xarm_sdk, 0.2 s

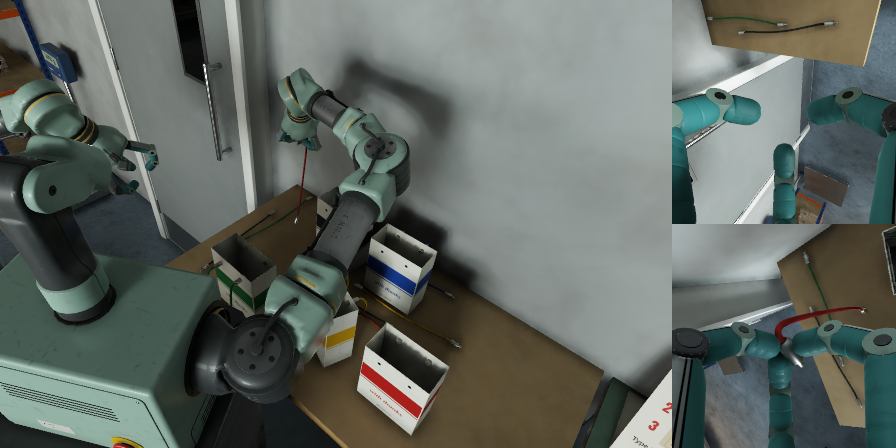R 707 -90 1200, 55 13 -83, -84 2 -55, 9, tips 0 -12 131, 13 8 133, -10 2 130. L 439 203 1218, 45 -25 -86, -89 -6 -45, 39, tips 0 28 132, 24 -13 132, -24 -14 132. Base. Camera -229 -338 1801, 73 11 -68, 20 -98 6
right.set_servo_cartesian([707.1, -89.7, 1200.1, -146.5, 6.9, -86.7])
right.set_gripper_position(53)
right.move_thumb(0.0, -12.1, 131.5)
right.move_index(12.8, 8.5, 132.7)
right.move_middle(-9.7, 1.8, 130.5)
left.set_servo_cartesian([439.3, 202.6, 1218.0, -152.4, -14.4, -93.8])
left.set_gripper_position(234)
left.move_thumb(0.0, 27.5, 132.2)
left.move_index(24.0, -13.5, 132.2)
left.move_middle(-24.0, -13.6, 132.3)
base.move(0.0, 0.0, 0.0)

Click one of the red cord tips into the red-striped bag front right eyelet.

right.set_servo_cartesian([674.9, -71.5, 1260.8, -147.9, 11.3, -85.4])
right.set_gripper_position(0)
right.move_thumb(0.0, -8.5, 129.8)
right.move_index(5.0, 2.6, 127.9)
right.move_middle(-3.8, 2.7, 127.7)
left.set_servo_cartesian([439.6, 202.5, 1217.9, -152.4, -14.4, -93.8])
left.set_gripper_position(235)
left.move_thumb(0.0, 27.7, 132.3)
left.move_index(24.3, -13.6, 132.3)
left.move_middle(-24.3, -13.7, 132.4)
